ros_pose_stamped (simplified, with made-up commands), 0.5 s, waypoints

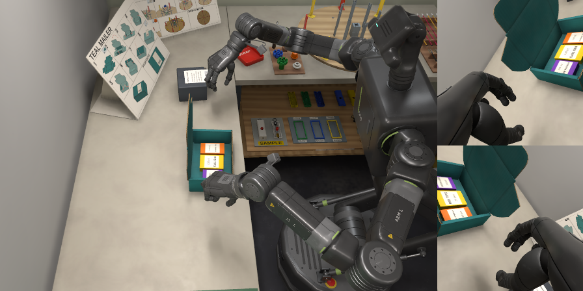R 542 -241 922, 7 5 -100, 82 57 9, 40, tips 15 19 124, 24 74 126, 6 74 125, -10 40 66, -21 39 60. L 543 239 922, 8 -6 -100, -82 57 -10, 40, tips 15 -20 124, 23 -74 125, 6 -75 125, -10 -40 66, -21 -39 60. Base. Camera 572 926 1922, -2 -66 -75, -100 0 2
right_pose: {position: {x: 0.5417, y: -0.2410, z: 0.9215}, orientation: {x: 0.463, y: 0.885, z: 0.040, w: 0.020}}
right_gripper: {position: 0.0397}
right_thumb: {thumb_x: 0.0151, thumb_y: 0.0194, thumb_z: 0.1242}
right_index: {index_x: 0.0237, index_y: 0.0739, index_z: 0.1255}
right_middle: {middle_x: 0.0063, middle_y: 0.0743, middle_z: 0.1253}
right_ring: {ring_x: -0.0096, ring_y: 0.0403, ring_z: 0.0662}
right_little: {little_x: -0.0209, little_y: 0.0387, little_z: 0.0597}
left_pose: {position: {x: 0.5430, y: 0.2388, z: 0.9224}, orientation: {x: -0.462, y: 0.886, z: -0.044, w: 0.020}}
left_gripper: {position: 0.0400}
left_thumb: {thumb_x: 0.0150, thumb_y: -0.0195, thumb_z: 0.1241}
left_index: {index_x: 0.0233, index_y: -0.0744, index_z: 0.1254}
left_middle: {middle_x: 0.0064, middle_y: -0.0746, middle_z: 0.1252}
left_ring: {ring_x: -0.0103, ring_y: -0.0400, ring_z: 0.0659}
left_little: {little_x: -0.0211, little_y: -0.0388, little_z: 0.0596}
base: {forward: 0.0000, left: 0.0000, turn_left: 0.000}

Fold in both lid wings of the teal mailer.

right_pose: {position: {x: 0.5683, y: -0.2242, z: 0.9223}, orientation: {x: 0.231, y: 0.955, z: 0.095, w: 0.160}}
right_gripper: {position: 0.0395}
right_thumb: {thumb_x: 0.0152, thumb_y: 0.0196, thumb_z: 0.1242}
right_middle: {middle_x: 0.0063, middle_y: 0.0737, middle_z: 0.1255}
right_ring: {ring_x: -0.0097, ring_y: 0.0403, ring_z: 0.0666}
right_little: {little_x: -0.0206, little_y: 0.0386, little_z: 0.0597}
left_pose: {position: {x: 0.5698, y: 0.2198, z: 0.9234}, orientation: {x: -0.231, y: 0.955, z: -0.097, w: 0.159}}
left_gripper: {position: 0.0401}
left_thumb: {thumb_x: 0.0150, thumb_y: -0.0187, thumb_z: 0.1246}
left_index: {index_x: 0.0233, index_y: -0.0743, index_z: 0.1254}
left_middle: {middle_x: 0.0064, middle_y: -0.0738, middle_z: 0.1252}
left_ring: {ring_x: -0.0104, ring_y: -0.0400, ring_z: 0.0659}
left_little: {little_x: -0.0206, little_y: -0.0388, little_z: 0.0596}
